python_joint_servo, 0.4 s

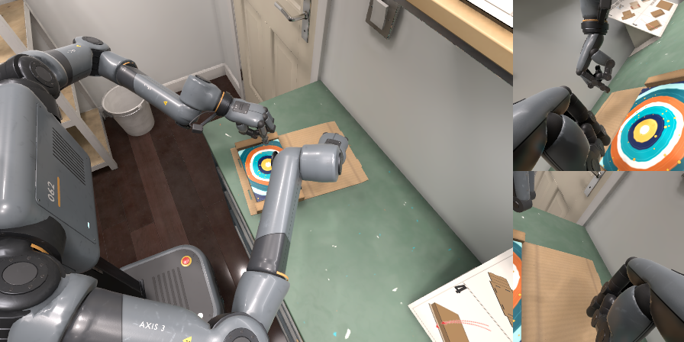R joints 53 42 -57 93 54 -47 14, 665 -25 69, 14 7 -99, 69 71 15, 0, tips 24 44 81, 24 48 124, 6 44 75, -13 40 67. L joints 20 64 -48 125 14 -33 44, 547 111 69, 36 -17 -91, -72 57 -40, 0, tips 23 -44 81, 24 -48 124, 6 -44 75, -13 -40 67. Torso joints 653. Base. Camera 368 -411 756, 14 53 -84, 93 -36 -6
right.servo_j([0.927, 0.726, -0.989, 1.631, 0.942, -0.823, 0.239])
right.gripper.move(0.000)
right.move_thumb(0.024, 0.044, 0.081)
right.move_index(0.024, 0.048, 0.124)
right.move_middle(0.006, 0.044, 0.075)
right.move_ring(-0.013, 0.040, 0.067)
left.servo_j([0.342, 1.119, -0.829, 2.189, 0.240, -0.568, 0.765])
left.gripper.move(0.000)
left.move_thumb(0.023, -0.044, 0.081)
left.move_index(0.024, -0.048, 0.124)
left.move_middle(0.006, -0.044, 0.075)
left.move_ring(-0.013, -0.040, 0.067)
torso.move(0.653)
base.move(0.000, 0.000, 0.000)

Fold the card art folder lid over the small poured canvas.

right.servo_j([0.793, 0.710, -0.954, 1.651, 0.477, -0.851, 0.589])
right.move_index(0.024, 0.047, 0.124)
left.servo_j([0.529, 0.998, -0.861, 1.943, 0.285, -0.714, 0.734])
left.move_index(0.023, -0.048, 0.124)
left.move_middle(0.006, -0.043, 0.075)
left.move_ring(-0.013, -0.040, 0.068)
